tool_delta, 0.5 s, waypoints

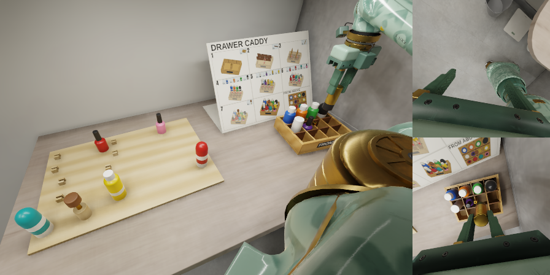R 387 276 521, 0 100 0, 96 0 26, 28. L -398 288 -173, -1 100 0, 75 1 66, 110. Base. Head -52 42. Camera 1285, 0 67 74, 100 0 0

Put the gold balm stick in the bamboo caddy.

R501501550500500500472 L500500500 B500500500
